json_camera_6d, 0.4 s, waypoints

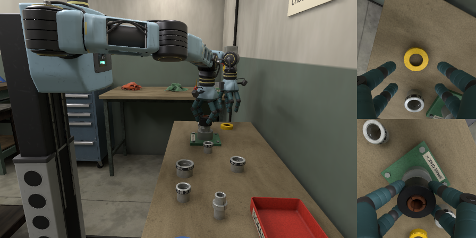R 109 0 942, 0 96 27, -79 -17 59, 31, tips 20 -23 130, 19 24 130, -19 24 130, -19 -24 130. L 231 -52 1096, 0 96 27, 33 26 -91, 58, tips 19 37 131, 19 -37 131, -19 -37 131, -19 37 131. Base. Camera 351, 0 -96 -27
{"right": {"position": [0.109, 0.000, 0.942], "rotation": [-0.616, 0.213, -0.759, -0.788, -0.170, 0.592], "gripper": 0.031, "thumb": [0.020, -0.023, 0.130], "index": [0.019, 0.024, 0.130], "middle": [-0.019, 0.024, 0.130], "ring": [-0.019, -0.024, 0.130]}, "left": {"position": [0.231, -0.052, 1.096], "rotation": [0.942, -0.093, 0.321, 0.334, 0.258, -0.907], "gripper": 0.058, "thumb": [0.019, 0.037, 0.131], "index": [0.019, -0.037, 0.131], "middle": [-0.019, -0.037, 0.131], "ring": [-0.019, 0.037, 0.131]}, "base": [0.000, 0.000, 0.000]}

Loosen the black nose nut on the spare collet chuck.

{"right": {"position": [0.108, -0.002, 0.942], "rotation": [0.412, 0.246, -0.877, -0.911, 0.114, -0.396], "gripper": 0.017, "thumb": [0.019, 0.002, 0.119], "index": [0.020, -0.013, 0.111], "middle": [-0.018, -0.013, 0.111], "ring": [-0.018, 0.012, 0.111]}, "left": {"position": [0.231, -0.052, 1.096], "rotation": [0.942, -0.093, 0.321, 0.334, 0.258, -0.906], "gripper": 0.059, "thumb": [0.019, 0.038, 0.131], "index": [0.019, -0.037, 0.131], "middle": [-0.019, -0.038, 0.131], "ring": [-0.019, 0.038, 0.131]}, "base": [0.000, 0.000, 0.000]}
